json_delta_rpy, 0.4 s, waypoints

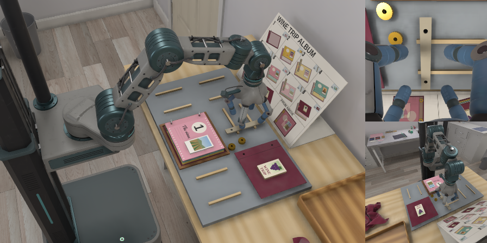R 593 -193 90, 0 0 -100, 70 72 0, 77, tips 0 -48 158, 48 0 157, 0 48 158, -48 0 157. Base. Camera 59 -1006 1111, 23 63 -74, 94 -35 0

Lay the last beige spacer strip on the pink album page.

{"arm": {"position": {"x": 0.4, "y": -0.3, "z": -11.0}, "rotation": {"roll": 0.0, "pitch": -0.1, "yaw": 0.0}, "grip": 0.31, "thumb": {"thumb_x": 0.0, "thumb_y": 13.1, "thumb_z": 0.0}, "index": {"index_x": -15.7, "index_y": 0.0, "index_z": 0.1}, "middle": {"middle_x": 0.0, "middle_y": -15.7, "middle_z": 0.1}, "ring": {"ring_x": 16.6, "ring_y": 0.0, "ring_z": 0.1}}}
